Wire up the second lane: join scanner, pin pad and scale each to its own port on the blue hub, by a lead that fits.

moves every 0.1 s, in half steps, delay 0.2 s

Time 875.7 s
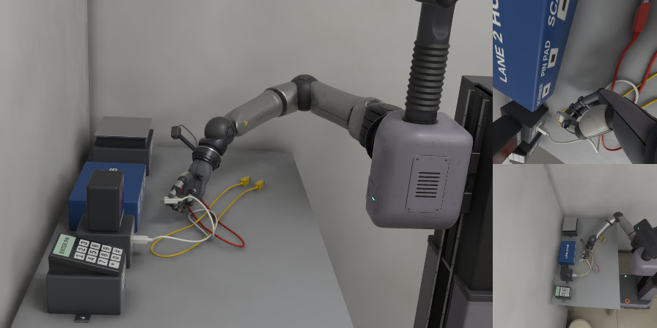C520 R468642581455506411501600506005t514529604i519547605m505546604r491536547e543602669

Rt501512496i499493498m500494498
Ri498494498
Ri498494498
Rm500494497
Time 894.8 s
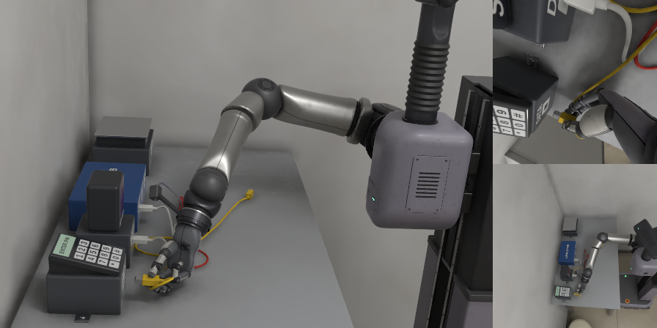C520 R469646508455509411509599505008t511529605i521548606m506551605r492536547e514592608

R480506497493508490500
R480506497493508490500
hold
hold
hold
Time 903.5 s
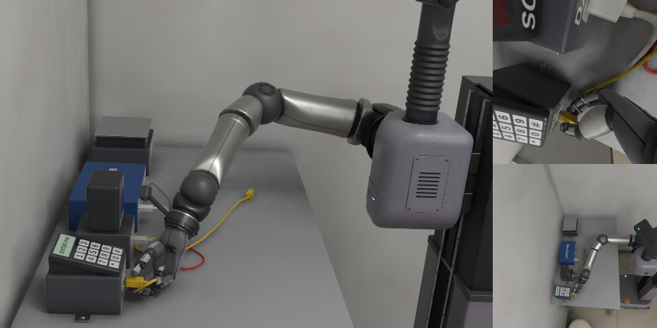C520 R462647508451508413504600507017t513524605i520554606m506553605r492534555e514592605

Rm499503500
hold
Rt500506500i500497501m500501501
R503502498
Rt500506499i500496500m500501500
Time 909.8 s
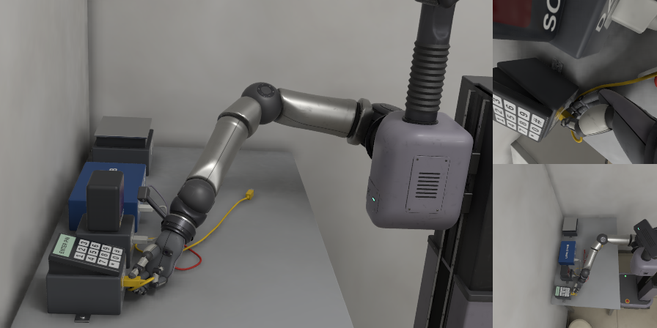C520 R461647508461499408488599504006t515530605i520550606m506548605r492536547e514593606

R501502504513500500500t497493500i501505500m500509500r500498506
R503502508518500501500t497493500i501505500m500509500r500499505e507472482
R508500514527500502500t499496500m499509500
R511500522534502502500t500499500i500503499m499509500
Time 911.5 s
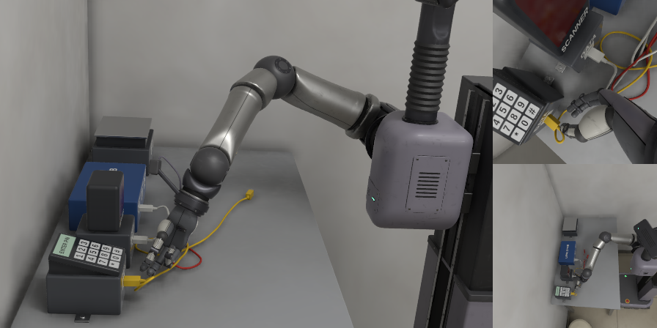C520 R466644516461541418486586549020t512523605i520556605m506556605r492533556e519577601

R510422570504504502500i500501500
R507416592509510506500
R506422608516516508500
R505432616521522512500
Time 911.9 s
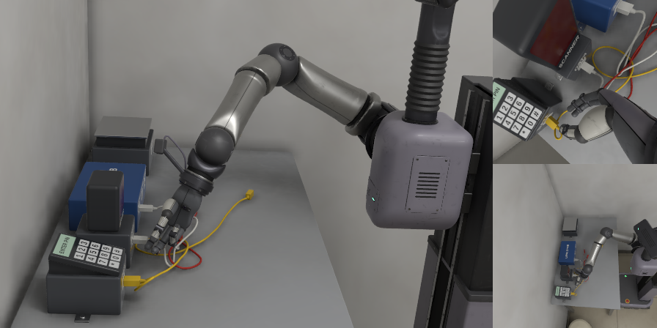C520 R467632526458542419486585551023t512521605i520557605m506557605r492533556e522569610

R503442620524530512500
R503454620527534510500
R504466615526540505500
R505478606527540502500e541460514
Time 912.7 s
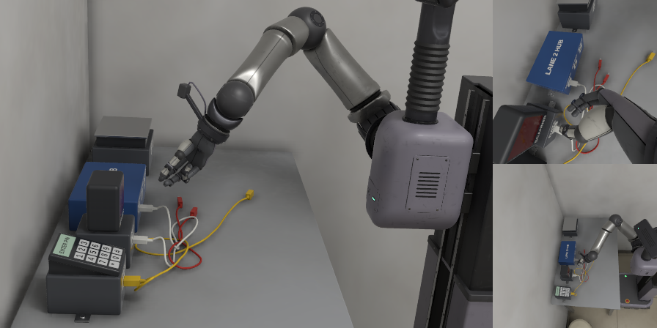C520 R468620562433556452503568574023t512521605i520557605m506557605r492533556e535555622

R504508565524542485500
R505510559522540483500
R505512554524540482500
R506514551526538481500
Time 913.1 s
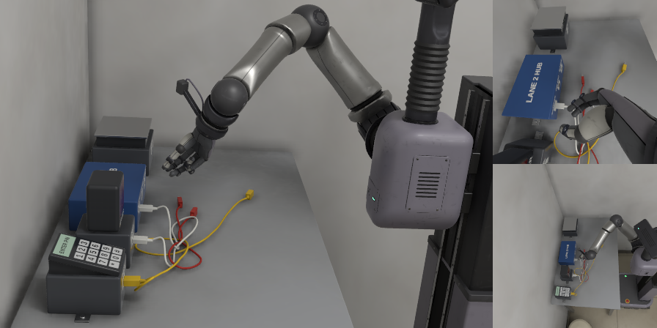C520 R469621576429567480529555578023t512521605i520557605m506557605r492533556e536553619

R505516546524538479500
R504518545524538479500
R504520542523538478500
R503520540523536478500
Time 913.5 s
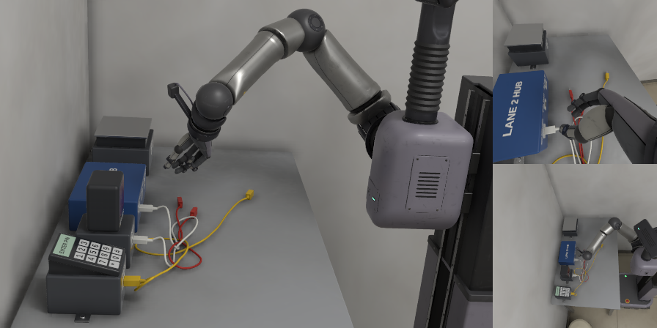C520 R470624586436576505552539576023t512521605i520557605m506557605r492533556e533556614

R503522538525536476500
R505524536525534476500
R504526535525534476500
R505528534525534476500
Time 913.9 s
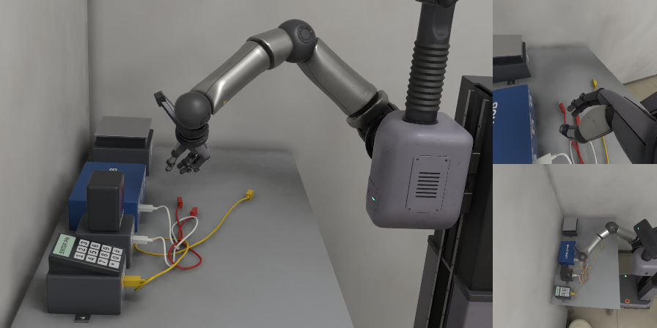C520 R471628593450582528571521567023t512521605i520557605m506557605r492533556e527561609

R504530532526534475500
R503532530526534475500e473560450
R503532528526532475500
R504534525524528479500
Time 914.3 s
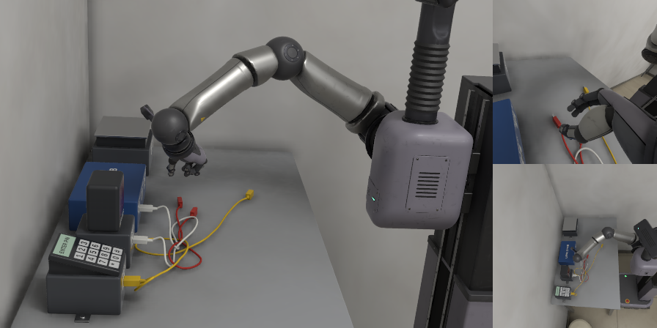C520 R472633600469583547585501553023t512521605i520557605m506557605r492533556e522571603

R506536521520522483500
R505530516513514490500
R504518512506508495500
R504506505
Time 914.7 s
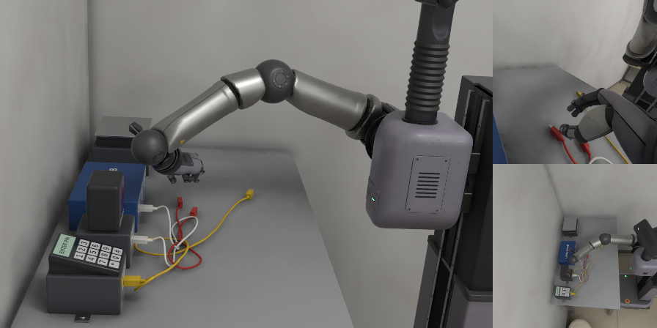C520 R473639604486579560590486540023t512521605i520557605m506557605r492533556e518581598

hold
hold
hold
R499522508498492507500
R498546517494488512500
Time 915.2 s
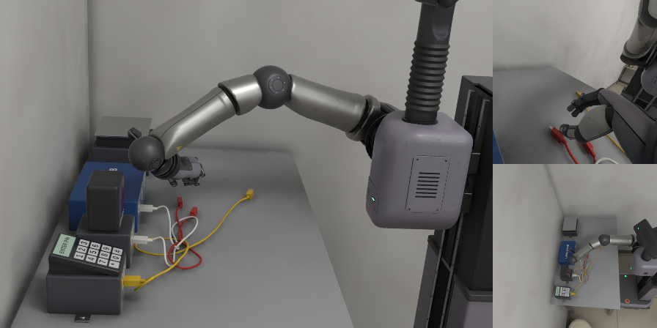C520 R473640604487578561591484539023t512521605i520557605m506557605r492533556e517582598

R497560520494488512500
R498560514496492508500
R500552507
R501540502
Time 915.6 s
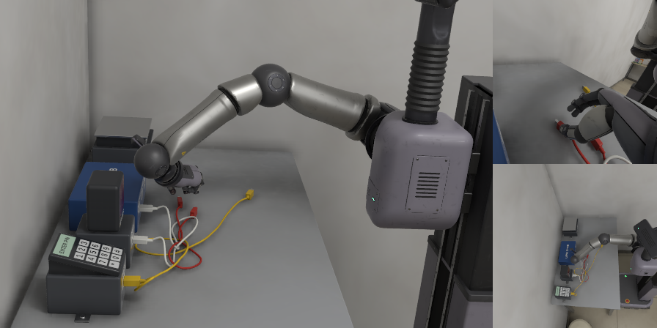C520 R472647607480579558589490544023t512521605i520557605m506557605r492533556e517582600

R502524499
R502510499
hold
hold
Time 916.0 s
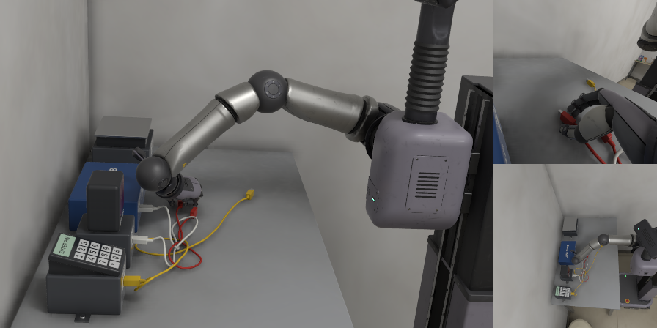C520 R472654607479579558589491545023t512521605i520557605m506557605r492533556e516585600

Rt500505500i500497500m500496500
Ri500496500m500495500
Rt500505500i500496500
Rt500505500i500496500m499494500
Rt500505500i500496500m499494500
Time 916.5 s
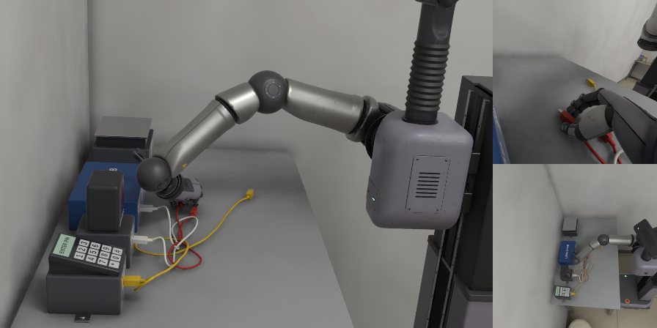C520 R472654607479579558589491545015t512526605i520554605m506554605r492533556e516585600

Ri500496500
Rt500505500i500495500m500494499
Rt501500500i499500500m500494500
Rm500496500
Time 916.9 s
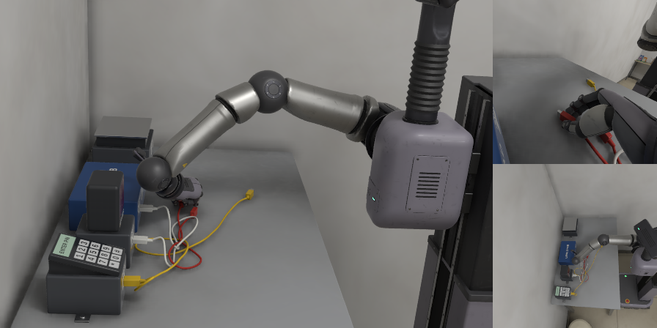C520 R472654607479579558589491545008t512529605i521551606m505549606r492533556e516585600

Rt501509497i499496498m499497498r500500499
Rt501518494i499491498m499494496r500500497
Rt502523491i499489497m499491495
Rt502520492m499490495
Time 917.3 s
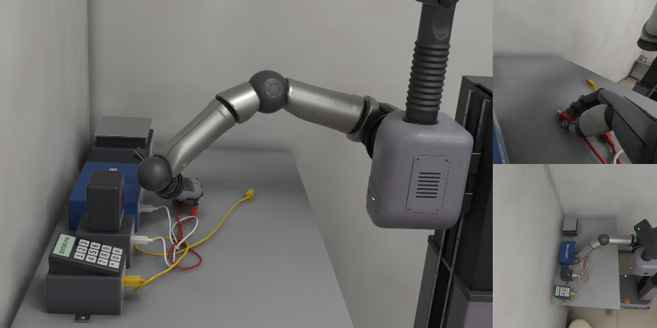C520 R472654608479579558589491545006t513530605i520550605m505548606r492533555e516585600

Ri498489496r500500498
Rr500500498
Rr500500498
hold
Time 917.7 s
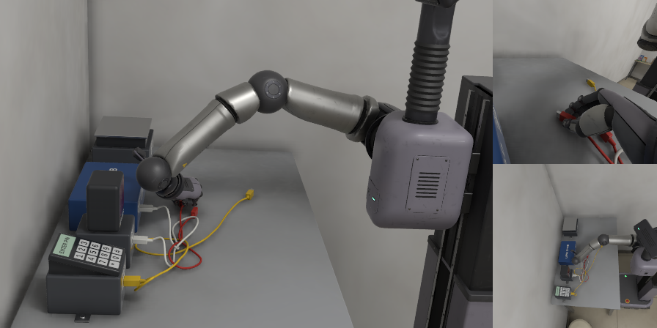C520 R472654608479579558589491545005t513531604i521549606m505548605r492533552e516585600

Rr500500498
hold
R500490503498500504500
R493468510496500508500r500501498
R488452524492498519500t502517494i498491497m500491496
R485446534487494530500t502514495i498493497m500492497
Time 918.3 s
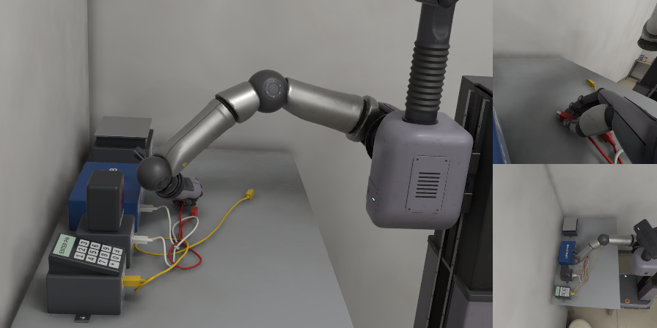C520 R471652608477579557589493545005t512531604i521549606m505548605r492534549e516584601

R484454542482492539500r500501499
R483462548480490543500
R481468552481488544500r500501499
R481474554481486544500e543434560
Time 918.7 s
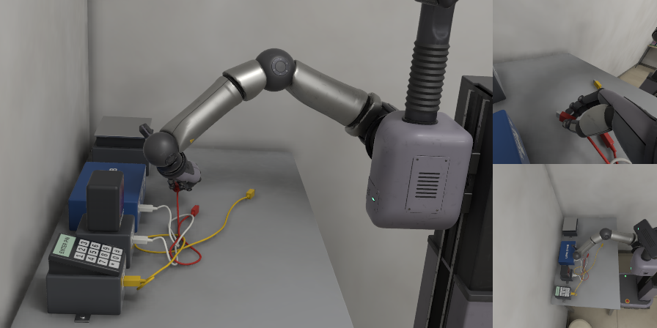C520 R468645614460577549587514548005t512531605i520549605m505548606r492535548e521572609

R481478554482484546500
R484482555482484546500
R485486556484482545500
R486488558484480542500
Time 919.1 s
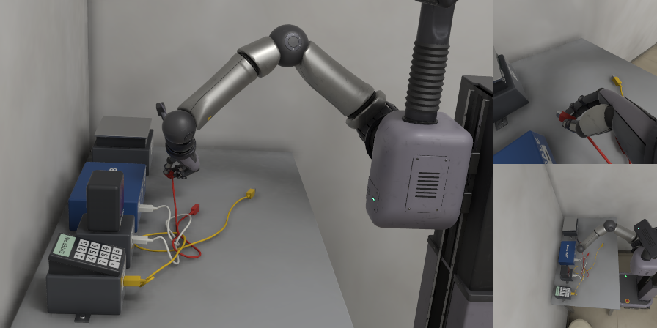C520 R464641622440570539577537552005t512531605i520549605m505548606r492536547e526564617

R486490558484476542500
R487490560483474540500
R490492560483472538500
R491494562484468535500
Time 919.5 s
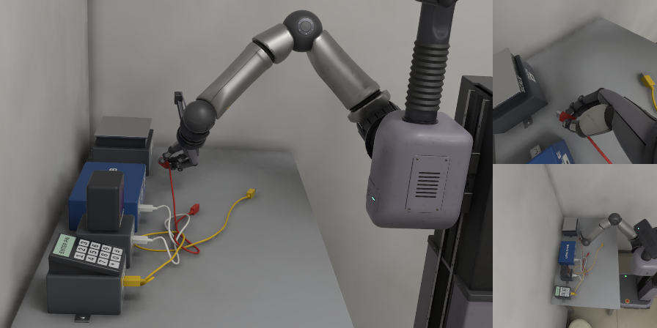C520 R460639633418553523555562556005t512531605i520549605m505548606r492536547e536556630

R493496563484466532500
R494498565482462529500
R495500564481460524500
R498502564480458520500
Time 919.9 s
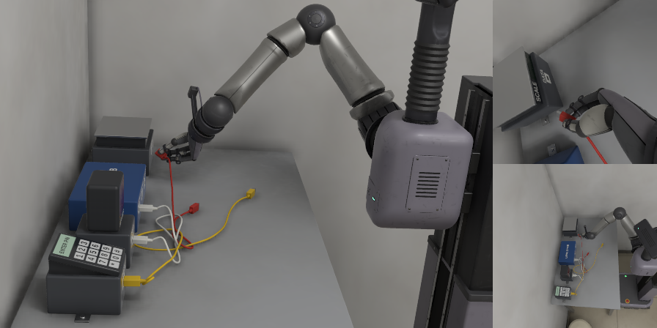C520 R458637643407537502531576557005t512531605i520549605m505548606r492536547e544555642

R500504560480456517500
R502504559478456511500
R503506558478456507500
R503506558477456502500
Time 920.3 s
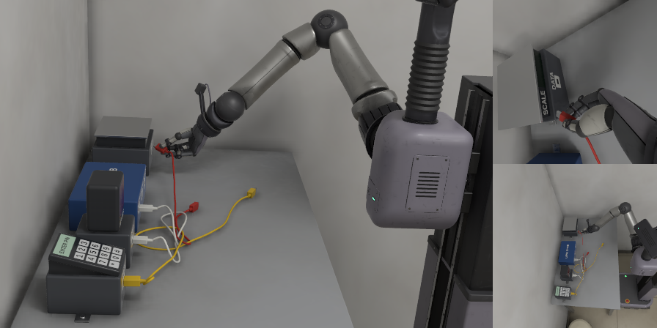C520 R458638653407526475510585552005t512531605i520549605m505548606r492536547e554561657

R503504553476456501500
R503506550473458498500
R506508548471458494500i499492497m500491495r500501500
R508514544470460490500t502517494i498491497
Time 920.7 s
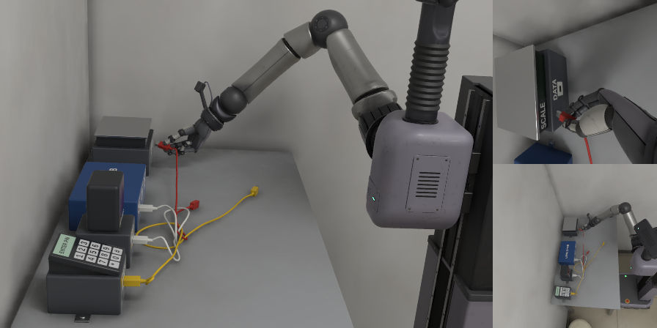C520 R459639661416520450497591541005t512531605i520549605m505548606r492536547e550560654

R509518541469460488500t503519492m499490494
R507522540468462487500t503520492i498490497m498489494
R503528538472468489500
R497532532478478491500
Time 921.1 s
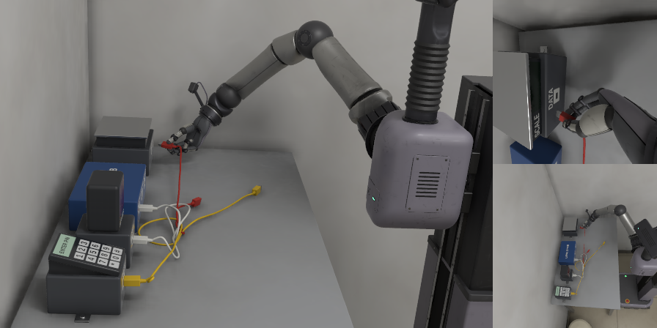C520 R460642668431513429495597523005t512531605i519549605m505548606r492536547e543570657

R494528525486486495500
Rt503517493i498492496m500491495
Rt503514495i499493497m501492496
hold
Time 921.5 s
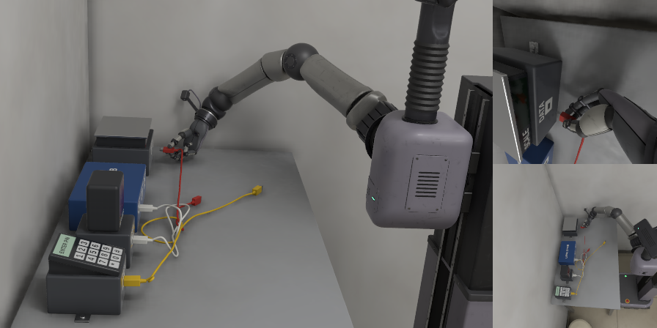C520 R460646672439509421497599513005t512531605i520548606m504548606r492536547e539581660

hold
hold
R486502498496502501500
R475504496488502501500
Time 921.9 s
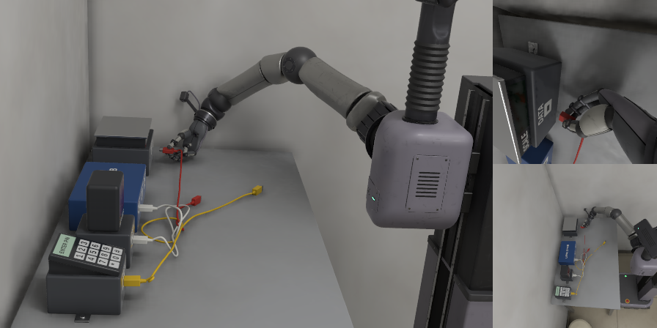C520 R460647673439508421497599512005t512530605i520548605m506548606r492536547e538583660

R476506498488502501500
hold
hold
hold
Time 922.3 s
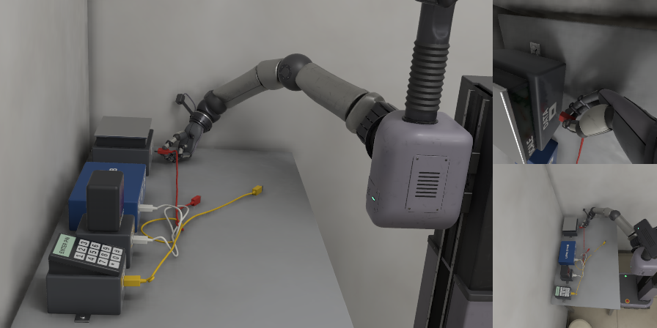C520 R456648673439504421497600507005t512530605i520548605m506548606r492536547e536588660

hold
hold
R499498498502500499500
R495496496
R490496497
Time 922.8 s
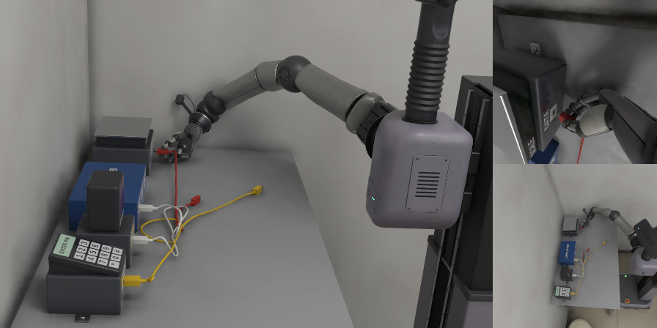C520 R456648673438503421497600507005t512530605i520548605m506548606r492536547e536589660

R489498498502498499500
R489498498
R490498497
R492496496t504516495
